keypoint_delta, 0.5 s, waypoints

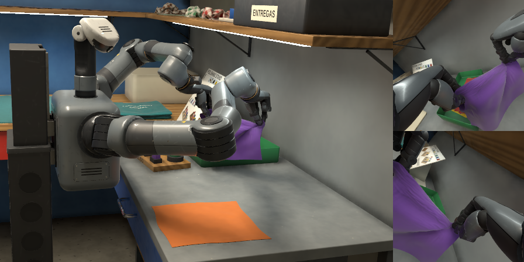R 222 352 1597, 30 92 24, 38 -35 85, 0, tips 14 41 122, 23 46 123, 6 54 122, -14 43 56. L 62 353 1665, 32 94 9, -54 26 -80, 0, tips 17 -36 123, 24 -49 125, 6 -45 123, -14 -43 56. Base. Camera 549, 1 24 97, 100 -5 0

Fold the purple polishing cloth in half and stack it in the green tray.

R505504567503499503502495512t506525488i499485493m500492496r500499500 L498503537501500509497500512t505467484i499519491m500511493r500501501 B500500500
